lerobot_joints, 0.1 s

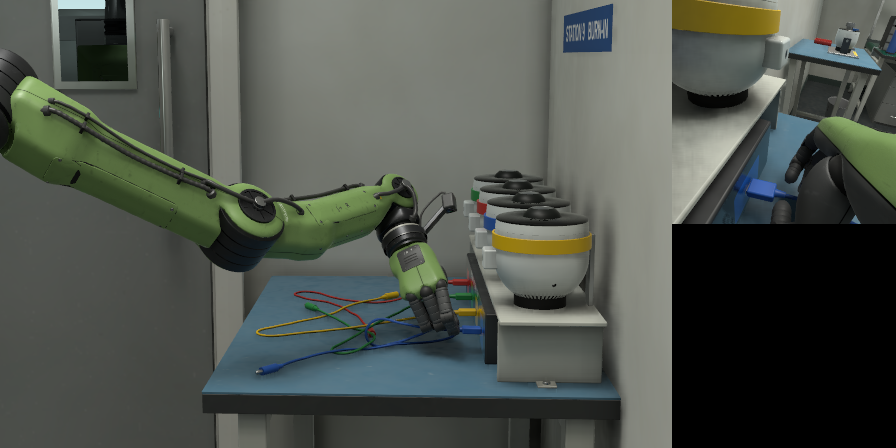R joints 30 52 53 -111 142, 345 -700 26, 3 -43 -90, -99 -13 3, 11, tips 17 29 106, 17 66 108, 7 43 74, -10 40 66. Torso joints 614. Base. Camera -1082 -840 406, 97 21 -16, 21 -98 -1
{"j1.pos": 29.9, "j2.pos": 52.1, "j3.pos": 53.4, "j4.pos": -111.2, "j5.pos": 142.2, "grip.pos": 11, "thumb_x.pos": 17.4, "thumb_y.pos": 28.7, "thumb_z.pos": 106.3, "index_x.pos": 17.4, "index_y.pos": 65.5, "index_z.pos": 107.9, "middle_x.pos": 6.5, "middle_y.pos": 43.1, "middle_z.pos": 74.2, "ring_x.pos": -9.8, "ring_y.pos": 40.3, "ring_z.pos": 65.5, "t1.pos": 614.3, "forward.pos": 0.0, "left.pos": 0.0, "turn_left.pos": 0.0}

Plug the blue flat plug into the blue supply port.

{"j1.pos": 29.9, "j2.pos": 52.1, "j3.pos": 53.1, "j4.pos": -110.8, "j5.pos": 142.3, "grip.pos": 11, "thumb_x.pos": 16.5, "thumb_y.pos": 28.3, "thumb_z.pos": 106.4, "index_x.pos": 17.3, "index_y.pos": 65.3, "index_z.pos": 107.9, "middle_x.pos": 6.5, "middle_y.pos": 43.2, "middle_z.pos": 74.4, "ring_x.pos": -9.8, "ring_y.pos": 40.6, "ring_z.pos": 65.2, "t1.pos": 614.3, "forward.pos": 0.0, "left.pos": 0.0, "turn_left.pos": 0.0}
